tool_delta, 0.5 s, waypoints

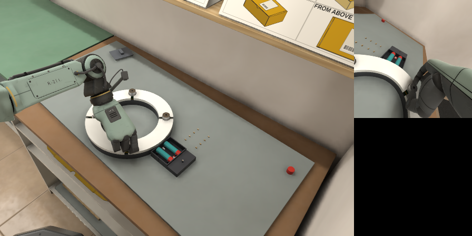R -125 701 545, 2 100 0, 59 -1 -81, 9, tips 22 36 128, 24 74 130, 8 54 76, -13 51 67. Base. Camera 1510, 4 72 69, 100 -5 0

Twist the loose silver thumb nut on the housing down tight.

R500498501500498579491t501510497i502490495m500500500r500500500 B500500500
